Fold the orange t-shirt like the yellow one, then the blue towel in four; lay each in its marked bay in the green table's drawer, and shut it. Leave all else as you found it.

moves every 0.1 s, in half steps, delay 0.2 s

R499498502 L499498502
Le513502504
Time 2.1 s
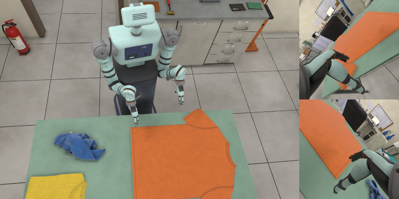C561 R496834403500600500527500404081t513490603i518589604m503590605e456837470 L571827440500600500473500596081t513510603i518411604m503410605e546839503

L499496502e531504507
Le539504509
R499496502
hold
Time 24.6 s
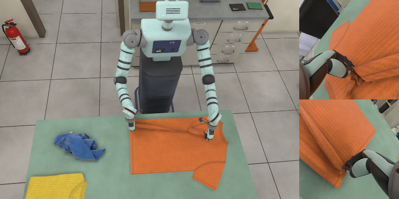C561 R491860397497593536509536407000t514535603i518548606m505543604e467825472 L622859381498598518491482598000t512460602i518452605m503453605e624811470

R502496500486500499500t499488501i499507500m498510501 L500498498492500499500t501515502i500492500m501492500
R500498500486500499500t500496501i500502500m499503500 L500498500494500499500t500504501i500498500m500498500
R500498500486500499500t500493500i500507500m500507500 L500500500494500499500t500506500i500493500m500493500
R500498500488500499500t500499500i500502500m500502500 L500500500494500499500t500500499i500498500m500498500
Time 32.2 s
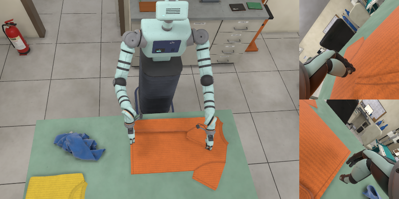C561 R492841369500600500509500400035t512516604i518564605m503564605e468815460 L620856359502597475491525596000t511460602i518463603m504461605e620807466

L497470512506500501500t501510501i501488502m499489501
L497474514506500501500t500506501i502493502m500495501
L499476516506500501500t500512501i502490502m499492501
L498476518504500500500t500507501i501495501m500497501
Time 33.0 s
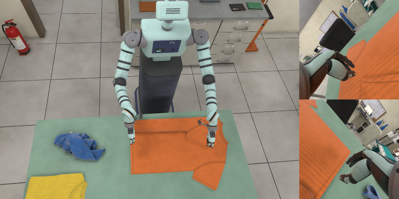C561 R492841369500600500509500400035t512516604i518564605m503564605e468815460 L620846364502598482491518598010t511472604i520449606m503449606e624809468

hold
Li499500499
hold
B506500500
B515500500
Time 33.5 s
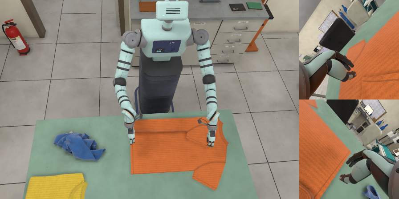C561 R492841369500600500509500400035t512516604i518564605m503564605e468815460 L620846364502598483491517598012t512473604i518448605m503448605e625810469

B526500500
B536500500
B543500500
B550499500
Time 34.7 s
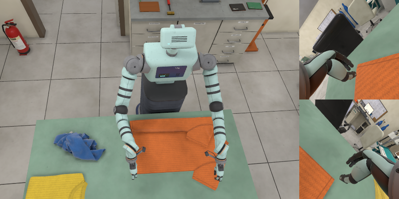C561 R498841311500600500509500400035t512516604i518564605m503564605e473815403 L625846307502599483491517598012t512473604i518448605m503448605e630810412

B517500501
B508500500
hold
hold
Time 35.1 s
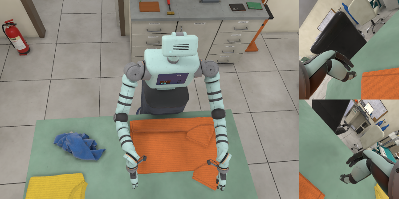C561 R499841303500600500509500400035t512516604i518564605m503564605e474815395 L626846299502599483491517598012t512473604i518448605m503448605e631810404

hold
hold
hold
hold
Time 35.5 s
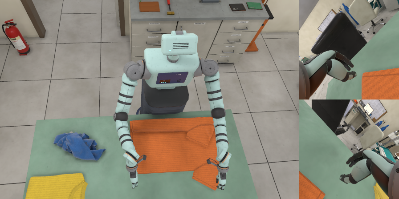C561 R499841304500600500509500400035t512516604i518564605m503564605e474815395 L626846299502598483491517598012t512473604i518448605m503448605e631809403

hold
hold
R499500516 L499502506502500500500t500501501i500499501m500499500
R498508526 L499508506504500500500t500503501i500497501m500497500
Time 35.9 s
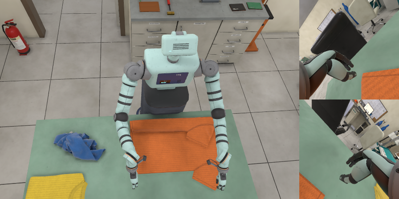C561 R499841303500600500509500400035t512516604i518564605m503564605e474815395 L626846299502598483491517598012t512473604i518448605m503448605e631810403

R497512532 L499512508506500501500i500497500
R495514536i500499500m500499500 L499514508508500501500
R494520540 L499516508508500501500t500504500i500496500m500496500
R494524540 L499518508508500501500t500501500i500499500m500499500
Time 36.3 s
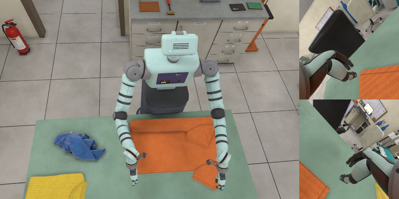C561 R498844310500600500509500400035t512516604i518564605m503564605e472820400 L626849300501599487491513599017t512476605i518446605m503445605e630809403

R496528538 L499520508510500501500t501506500i500495500m500495500
R497530534 L499522506510500501500t501501500i500499500m500499500
R497532530 L500522504510500501500t500506500i500494500m500494500
R498532526 L500518504508500501500t500501500i500499500m500499500
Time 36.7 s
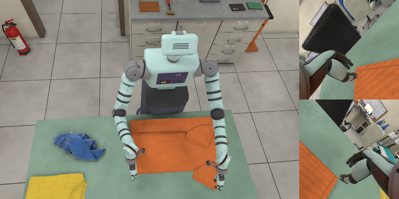C561 R497851318500600500509500400035t512516604i518563605m503563605e469825408 L625855301501600495491505599025t513480605i518442605m503442605e628807401

R498530522 L500518504506500501500t500505500i500495500m500495500
R499528516 L500516504
R499526512 L502512504502500500500
R499520510 L502508504
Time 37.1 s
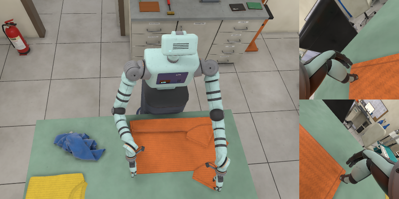C561 R496858322500600500509500400035t512516604i518563605m503563605e468828414 L625860302500600499491501600033t513483605i518438606m503438606e626804398

R499514506 L500506504
R502508502 L500506504
R502506502 L500506504
R500506502 L500506504
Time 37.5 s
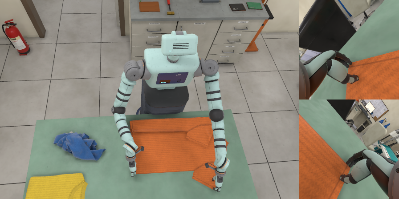C561 R496862323500600500509500400035t512516604i518563605m503563605e468829415 L625862302500600500491500600035t513484605i518436606m503436606e625803397

R500506502 L500504504
R500506502 L500504504
hold
Rt501500500
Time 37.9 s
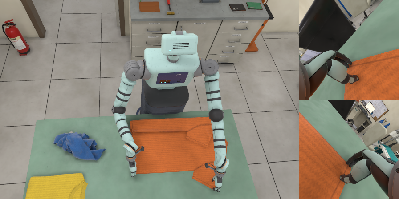C561 R496863323500600500509500400034t512516604i518563605m503563605e468829415 L625863302500600500491500600035t513484605i518436606m503436605e623802396

hold
Lt500501499
Rt500502500i500498500m500498500 L500504504t500499499i499502499m501502499
R500504504t501509499i500494499m500497499 L499504506
Rt502520495i500487497m500493498 Lt500497500i500504500m500503500
R499504506t504533488i499479493m500489496 L501502508t501493500i500504500m500502500
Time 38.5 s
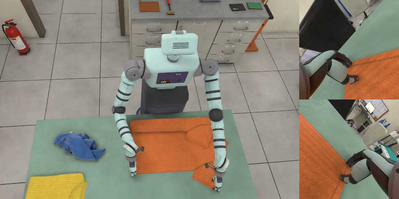C561 R496863323500600500509500400033t512516604i518562605m503562605e468829415 L625864302500600500491500600035t512485604i518437605m504437605e624802396

R499504506t504533485i499479492m501488496 L499502508t502478495i500513498m500506499
Rt503522489m501490497 L499504508t504466487i499522493m500511496
R499498506t502515493i500488496m500494500 L501502510t504465483i499523491m500513495
Rt502513495i501489497m500497501 L501500510t503477488i500517493m500511497
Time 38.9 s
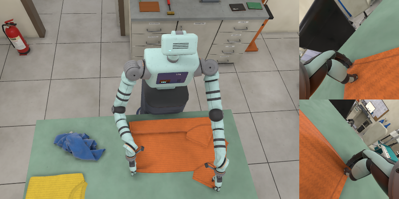C561 R496864324500600500509500400001t514537599i516549602m504551601e468830416 L625864302500600500491500600017t513473603i517445604m504442604e624804398

R499500506t501511496i501489497 L499498508t503483491m500507499
R499500508t501510496i500489497m500497500 L499498508t503484492m500505500
R499502508t500508497i500490497 L499500508i498516494m500506499
R499502506t500507498i500491498m500497500 L499498508t502487494i496514495
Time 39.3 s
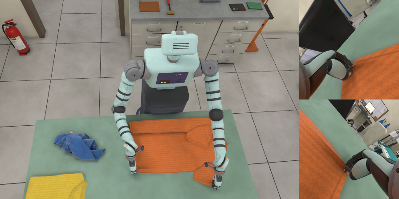C561 R496864325500600500509499400000t514537600i517550603m504549603e468830417 L625864303500600500491500600000t514459598i520452603m504452602e625806399

R499502506t501510496i500489496m500497499 L499498508
R499502508t501515493i499486494m500495498 L501500508t501487494i495513495m501506498
Rt502519490i499483493m500493497 L501502508t504485493i499516493m501506498
R499502506t503526485i499479490m500491496 L501502506t505482490i500519491m501508497
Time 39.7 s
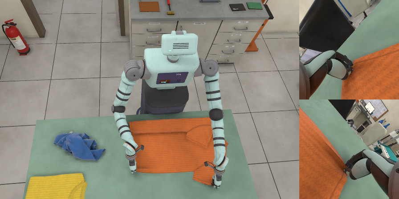C561 R496864326500600499509499400000t515536601i518549604m504548603e467830418 L625864304500600500491500600000t512459599i517452604m503453603e626808401

R499502506t503526484i499478489 L501502506t505480488i500521490m500510496
R499504506t503527483i499477488m501491496 L499502508t505478486i498522488m500511495
R499504506t503527483 L499502508t505477485i498523488
Ri498476488 Lt506476485m501511495
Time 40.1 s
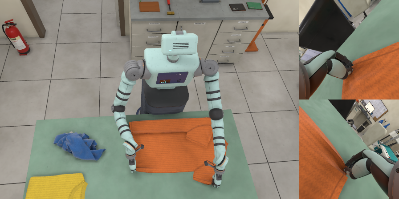C561 R496864327500600499509499400000t515537601i518549604m503545603e467831418 L625864305500600500491500600000t512459600i518453604m503453604e627809402

Rt503528483m500492496
R500504504m500491496 Li498523488
Rt503528482i498475487 Lt506475484m502511494
Li498523487
Rt503529482 Li498524487
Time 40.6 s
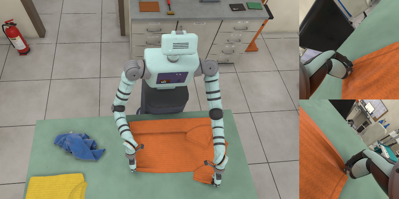C561 R496864327500600499509499400000t515537602i518549605m505544603e467831419 L625864306500600500491500600000t511459600i518453605m501454604e627809402

Rm499490495 Lm504511495
hold
Ri498474487
Rt503529481i498473486 Lt506474483m499513493
Rt503530481
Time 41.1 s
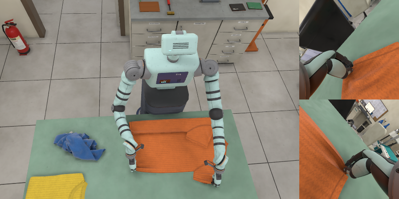C561 R496863327500600499509499400000t515538602i518549605m502541603e467831419 L625864306500600499491500600000t512459600i519454605m506454605e627809402

hold
Li497524486
Rm502492496
Ri498472485
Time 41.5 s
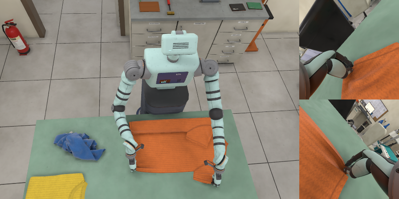C561 R496863327500600499509499400000t515538602i518549605m502541603e467831419 L625864306500600499491500600000t511459601i518454605m502454605e627809402

hold
Rt504531480
hold
hold
hold
Lt507474483
hold
hold
Li497524486
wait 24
R500500502500500500500 L502492504500500500500
R500496502498500500500 L501478506498500500500
R500490504496500500500m502492495 L501468506496500500500
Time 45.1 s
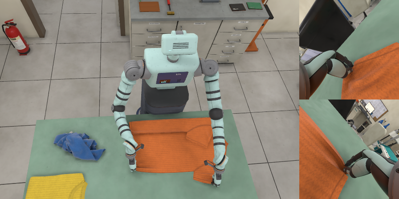C561 R496863327500600499509499400000t515537603i518548606m502541603e467831419 L625863306500600500491500600000t511458601i518455605m502454605e627810402

R499486506496500500500 L499466508496500500500
R499486506496500502500 L499464512496500500500
R499484506494500501500 L499462514496500500500
R499484506494500499500 L499462516494500499500
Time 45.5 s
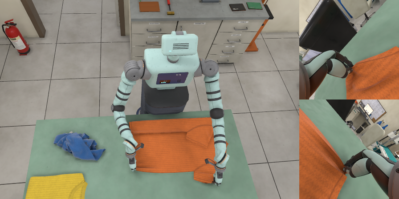C561 R496861327500600496509496400000t517537603i519549606m507542604e466831420 L625856307500600497491503600000t511458600i519454605m502454605e630813406

R499484506494500499500 L500462520494500499500
R501484508494500499500 L500460524496500500500
R501484508494500499500 L497460528496500500500
R499484510492500499500 L497460534494500499500
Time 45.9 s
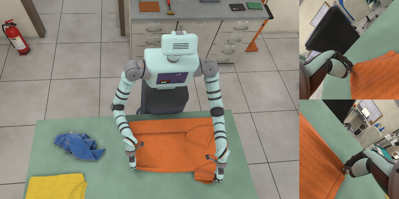C561 R496858328500600491509491401000t517537603i519549606m506542604e466832422 L625848311501600492491508599000t511458600i519454605m502454605e632817410

R499484512492500499500 L496460538494500499500
R499484512492500499500 L496460542494500499500
R499484512492500499500 L498462548494500499500
R499486514492500499500 L497468552494500499500e515520534
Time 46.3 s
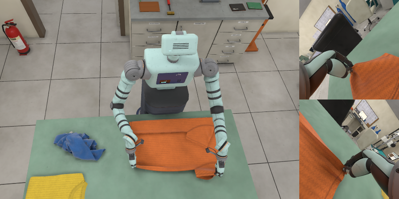C561 R496855330501599486509486401000t517537603i519549606m506542604e464833426 L624839319501599487491513599000t511458600i519454605m502454605e635822416

R500488516492500499500 L497470556494500499500
R500488516492500499500 L494474562494500499500
R499490516492500499500 L494478566494500501500
R498492518492500499500 L496482566494500501500
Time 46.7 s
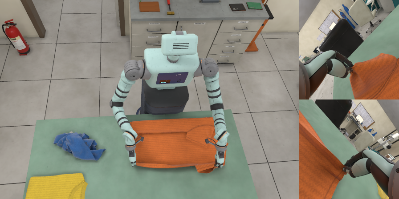C561 R495853333502598480509479403000t517537603i519549606m506542604e463834430 L623833331502598482491518598000t511457600i519454605m502454605e637827426

R500492520490500499500 L496488568494500499500
R500494518490500499500 L493494570496500500500
R498496518492500499500 L493498570496500500500
R498498518492500499500 L493504570494500499500
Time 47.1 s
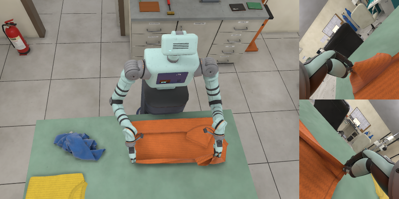C561 R495851336502596473509473404000t517537603i519549606m506542604e462835436 L622830346502597477491523597000t511457600i519454605m502454605e638833438

R498500518492500499500 L495510570494500499500
R500502520492500499500 L496514566494500499500
R500504518492500499500 L494518562494500499500
R499504516490500499500 L494522560494500499500
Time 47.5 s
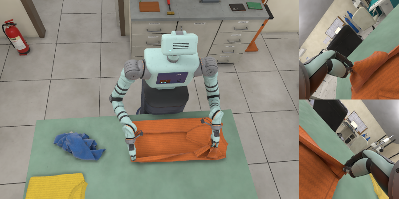C561 R495852340503594467509467406000t517537603i519549606m506542604e462836442 L621832361503596472491528595000t511457600i519454605m502454605e638837454

R499506516492500499500 L495526556494500499500
R499506514492500499500 L495528552494500499500
R499508514492500499500 L498530546494500499500
R499508514492500499500 L496532542494502499500
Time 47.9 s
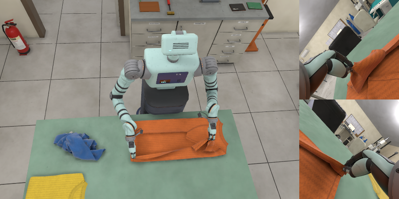C561 R495854343503592461508461408000t517537603i519549606m506542604e461837448 L620838373503594467491533594000t511457600i519454605m502454605e638838471

R499508512492500499500 L496532538494502499500
R501510510494500499500 L497532534496500500500
R501510510494500499500 L497532528496500500500
R499508508494500499500 L500532524496500500500
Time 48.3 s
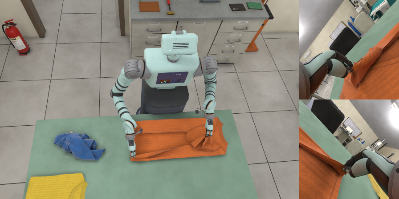C561 R495856345504590456508456411000t517538603i519549606m506542604e462837452 L619846381504593463492537592000t511457600i519454605m502454605e637835486

R499508506494500499500 L500532520496500500500
R499508506 L499530516496500502500
R499508506496500500500 L499526514496500502500
R500506504494500499500 L499524510496500500500
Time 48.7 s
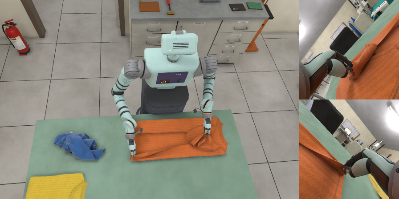C561 R495858347504588453508452412000t517538603i519549606m506542604e463838456 L618853385504592460492540591000t511457600i519454605m502454605e635833494

R500506504 L499522508496500500500e497496514
L500512504e499496508
Le500498502
hold
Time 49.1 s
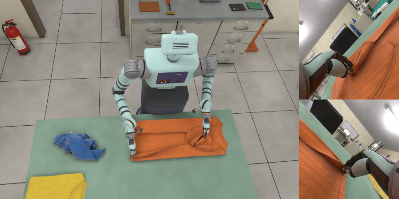C561 R495860347504587450508450414000t517538603i519549606m506542604e464838458 L618858387504590458492543590000t511457600i519454605m502454605e634832497

hold
hold
hold
R498498500
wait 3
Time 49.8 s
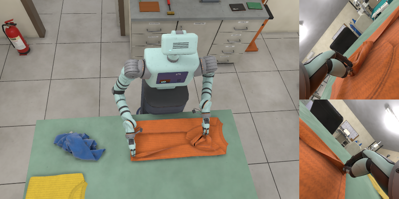C561 R494860347504587450508450414000t517538603i519549606m506542604e464838458 L618858387504591458492542590000t511457600i519454605m502454605e634832497

hold
R500498504502500500500 L499498506502500500500
R499496510506500501500 L499498512504500500500
R499496516508500501500 L499498516506500501500
R498498518510500501500 L498498518506500501500
R498498518512500501500 L498498518506500501500
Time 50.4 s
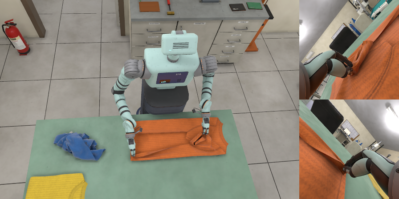C561 R494860349504588453508453412000t517538603i519549606m506542604e463837458 L618858388503591460492540591000t511457600i519454605m502454605e634831499

R498496518510500501500 L498498518506500501500
R499496516508500501500 L499498516506500501500
R499498512508500501500i497473486 L499498512506500501500i497524486
R499498506510500501500t499524487i497478489m498494496 L499498506508500501500t505483490i498519490m502510495
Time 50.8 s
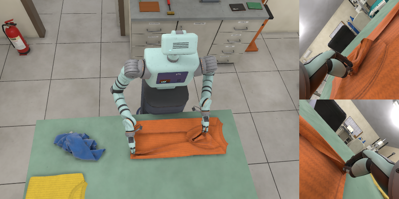C561 R494860353503592460508460409000t517538603i519549606m506542604e461837459 L618858393503593464492536593000t511457600i519454605m502454605e635830501

R502496500512500501500t497507497i498490496m498500499 L500498500510500501500t503499500i498507497m502503499
R502498498514500501500t495493501i499500499m498507501 L500498498512500501500t502513504i499497500m502497500
R500498498516500501500t495492502m498507502 L498498496514500501500t503514504i500498500
R500496498518500502500t495487502i500504499m498512502 L498498496516500501500t503520504i500493499m501493499
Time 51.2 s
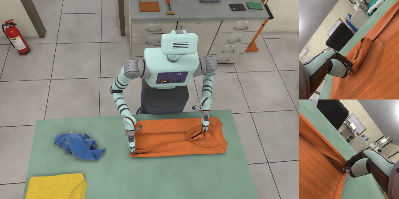C561 R494860354503595467509467406000t517537603i518549606m505542603e461837456 L618858394502595470491530595000t510458600i518453605m502453605e636831499

R502498498520500502500t497492501i500503500m499506501 L498498498518500502500t502511502i500497500m500497500
R502498498520500502500t499492500i500507500m500507500 L498498496520500500500t500509500i500493500m500493500
R502496500520500502500t500499500i500502500m500501500e497498466 L498498496520500502500t500502500i500497500m500497500
R502498500522500502500t501495500i500506500m500506500 L498498496520500502500t500505500i500493500m500493500
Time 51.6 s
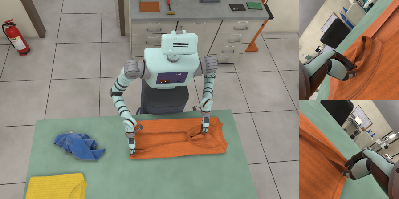C561 R494861354501598481509481402014t512526605i518551605m503553605e461837450 L617859393501598483491517598014t513475605i518448605m503448605e636834492

R502498498520500502500t501498500i500502500m500502500 L498498496518500502500t500501500i500497500m500497500
R502498498518500502500t500494500i500507500m500506500 L498500496516500501500t500506500i500493500m500493500
R502498500518500502500t500498500i500502500m500501500 L498500498516500501500t500502500i500498500m500498500
R502496500514500501500t500494500i500506500m500505500 L498496498514500501500t500506500i500495500m500495500
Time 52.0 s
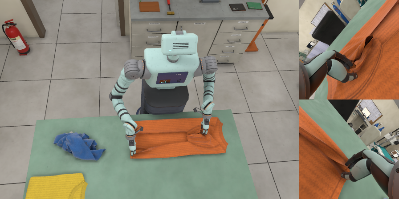C561 R494861354500600496509496400022t513522605i518556605m503557605e462836443 L617859392500600497491503600024t513479604i518442605m503442605e635837484

R500496500510500501500 L498496498510500501500
R500496502506500501500 L498498500506500501500i500497500
R500496502i500501500
L500496502i500499500
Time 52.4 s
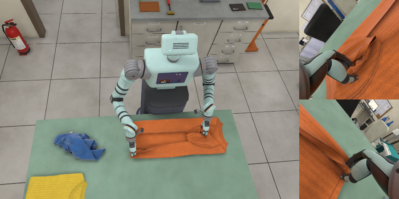C561 R495861354499600506509506401032t513517605i518562605m503561605e463836439 L616859392499600506491494599034t513484604i518438605m503438605e634838479

hold
hold
hold
B496500500
B483500500
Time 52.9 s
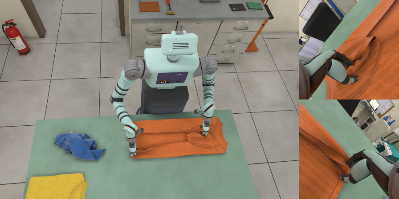C561 R495861354499600507509507401034t513516605i518563605m503562605e463836439 L616859392499600507491493599035t513485604i518436605m503437605e633838479

B468500500
B458500500
B457500500
R500496504 B466500500
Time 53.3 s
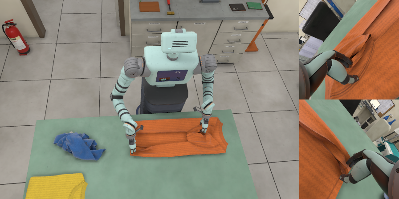C561 R493861366499600507509507401034t513516605i518563605m503562605e461836452 L615859404499600507491493599036t513485604i518436605m503437605e632838493

B480500500
hold
hold
R501502492502500500500
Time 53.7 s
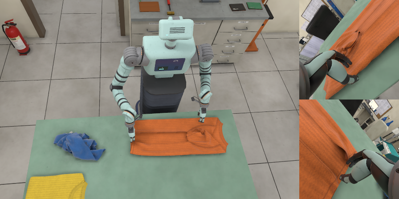C561 R492860378499600506509506401034t513516605i518563605m503562605e461836460 L614859415499600506491494599036t513485604i518436605m503437605e631838501

hold
hold
hold
hold
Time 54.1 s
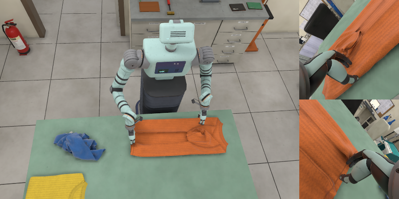C561 R492861376499600507509507401034t513516605i518562605m503562605e461836461 L614859414499600507491493599036t513485604i518436605m503437605e631838501

hold
hold
hold
hold
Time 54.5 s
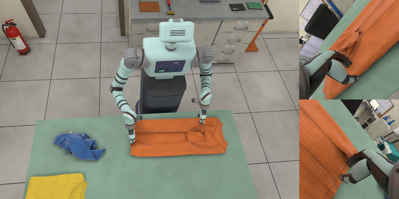C561 R492861376499600507509507401034t513516605i518562605m503562605e461836460 L614859414499600507491493599036t513485604i518436605m503437605e631838501

R499488506498498500500 L498488498498500500500t500497500i500501500
R499480506496496500500 L497482492496500500500t500490499i500506500m500502500
R499476506496494500500 L495480487496500500500t500496500i500504500m500504500
R499474506496494500500 L496478484494500499500t500491498i500506499
